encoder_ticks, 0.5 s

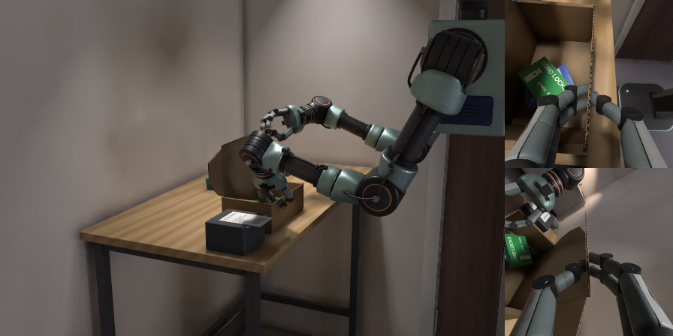R joints 21 12 91 85 -72 -42, 609 -95 252, 39 91 -13, 39 -4 92, 0, tips 0 -9 144, 12 5 145, -12 5 146. L joints 19 -6 89 35 -104 11, 512 52 70, -1 -63 -77, -100 2 0, 0, tips 0 7 145, 12 -6 147, -12 -7 146. Torso joints 723. Base. Camera -41 1454 537, 40 -89 -24, -91 -41 -1
2290,2182,3084,3019,1234,1572,0,0,-9,144,12,5,145,-12,5,146,2267,1980,3062,2444,859,2173,0,0,7,145,12,-6,147,-12,-7,146,723,0,0,2048

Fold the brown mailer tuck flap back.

2297,2184,3086,3018,1233,1634,0,0,-10,144,12,5,146,-12,5,146,2267,1980,3061,2443,858,2174,0,0,8,145,12,-6,147,-12,-7,146,723,0,0,2048
